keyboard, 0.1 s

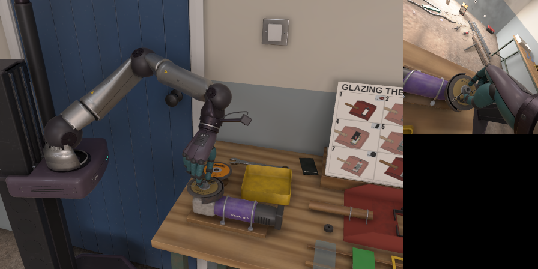R -3 613 881, 2 100 -1, -52 1 -85, 13, tips 15 27 124, 15 67 125, 6 43 74, -10 40 66, -22 39 60. Base. Camera 735, -1 47 88, 100 2 0

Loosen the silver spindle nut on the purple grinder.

> f1 w1 e9 x8 thumb -1 -3 2 index -1 3 2 middle 0 0 3 ring 0 1 2 little 0 0 2
